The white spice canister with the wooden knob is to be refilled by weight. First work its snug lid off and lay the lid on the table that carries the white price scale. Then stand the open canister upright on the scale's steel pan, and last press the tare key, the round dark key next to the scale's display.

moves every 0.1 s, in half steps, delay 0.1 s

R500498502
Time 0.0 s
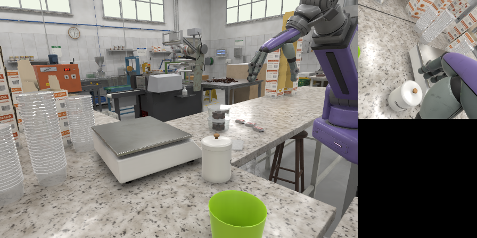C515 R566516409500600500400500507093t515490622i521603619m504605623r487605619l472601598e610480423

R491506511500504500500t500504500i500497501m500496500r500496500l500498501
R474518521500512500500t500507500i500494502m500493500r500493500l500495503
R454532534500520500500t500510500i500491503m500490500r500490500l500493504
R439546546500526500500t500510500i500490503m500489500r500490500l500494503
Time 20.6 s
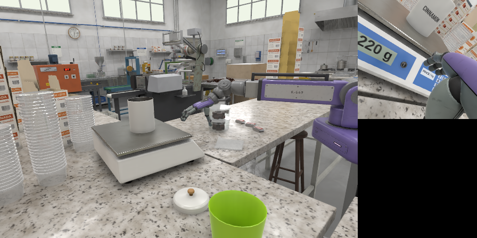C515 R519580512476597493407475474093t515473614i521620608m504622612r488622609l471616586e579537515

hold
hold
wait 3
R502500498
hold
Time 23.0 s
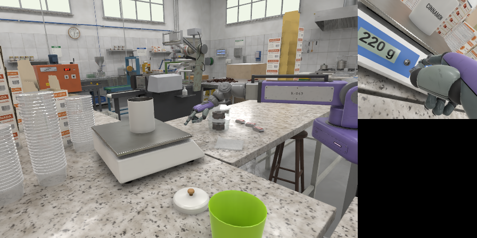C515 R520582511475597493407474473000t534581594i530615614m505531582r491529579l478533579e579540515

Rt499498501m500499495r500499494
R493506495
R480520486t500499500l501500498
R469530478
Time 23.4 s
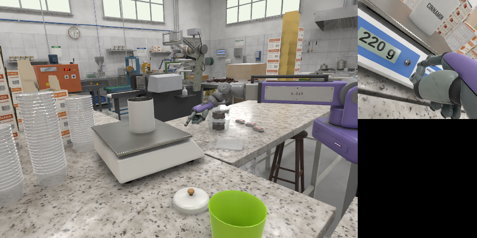C515 R518583510475597493407474473000t533579595i529610616m506529574r492526569l481529566e579541515

R465534476
R469530478
R478518485
R487512490
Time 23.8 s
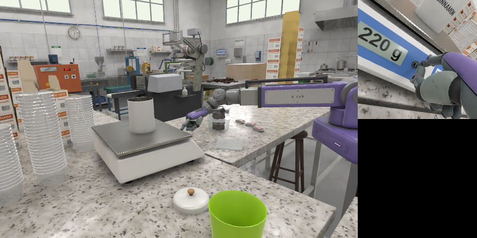C515 R511590506475597493407474473000t533578594i529610616m506529574r492526568l481529565e572546511

R491510493
R493506495
R496506497
Ri501502499
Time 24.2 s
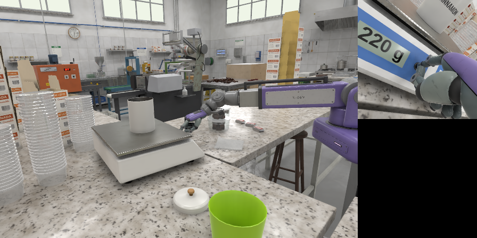C515 R509591504474596492408473473000t533578594i528609616m506529574r492526568l481529565e570548510

hold
hold
R513490510
R531470520i501503499
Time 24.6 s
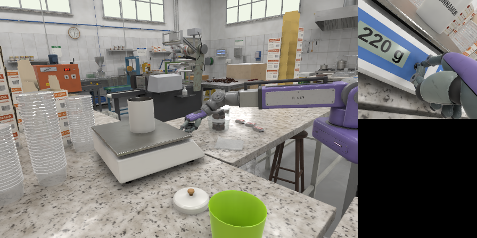C515 R510591505474596492408472473000t533578594i528609616m506529574r492526568l481529565e570549510

R546444531
R553424536i500499500
R546410531
R531410520
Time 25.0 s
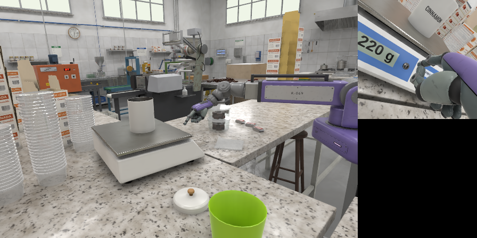C515 R519578511475596493407474473000t533578594i529611615m506529574r492526568l481529565e578539514

R518426512
R511448509
R507474505
R502492502
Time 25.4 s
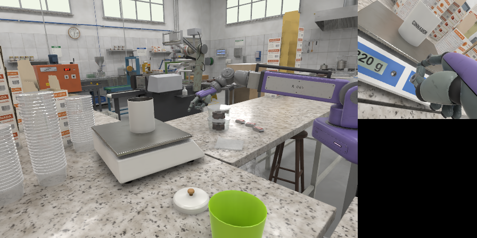C515 R523564513475597493407474473000t533578594i529610615m506529574r492526568l481529565e582526516

hold
hold
R502498500
Rt500493508i499499501m500501505r500500501
Rt496469523i496497502m500507522r500500514l501501503
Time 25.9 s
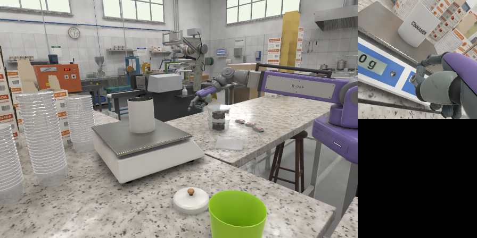C515 R523564513475597493407474473000t533578594i529610615m506529574r492526568l481529565e582526517

Rt491441529i494495503m499535543r498517540l498509524
Rt484425520i494495503m498566543r496559551l493538540
Rt486439506m499559526r497574535l489561532
Rt490464498i498498501m500542506r498554513l493562510
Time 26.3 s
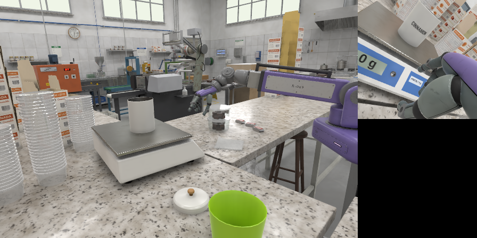C515 R523564513475597493407474473061t522513625i523605619m504575623r489560618l475549599e582526517

Rt496486497m500520498r499529498
Rm500510499r500512497l501516494
Rl501506497
hold
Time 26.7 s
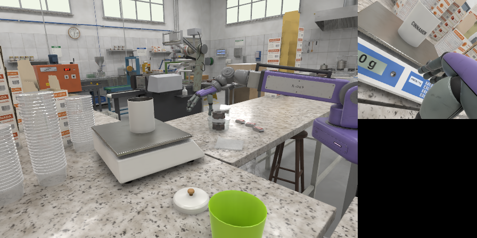C515 R523564513475597493407474473093t515491622i521604619m504605623r488604620l471600600e582526517

hold
hold
hold
hold
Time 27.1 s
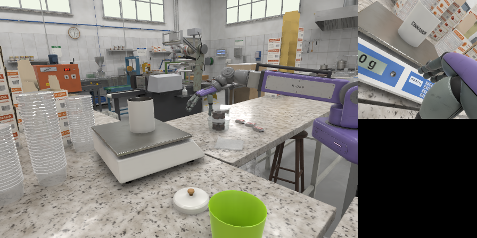C515 R523564513475597493407474473093t515490622i521604619m504605623r488605619l472601598e582526517

hold
hold
hold
hold
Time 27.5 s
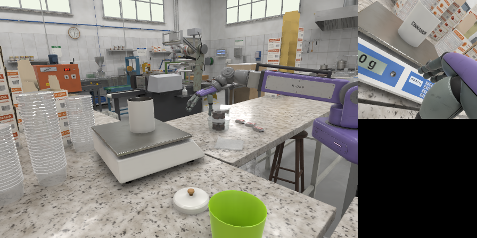C515 R523564513475597493407474473093t515490622i521604619m504605623r488605619l472601598e582526517

done
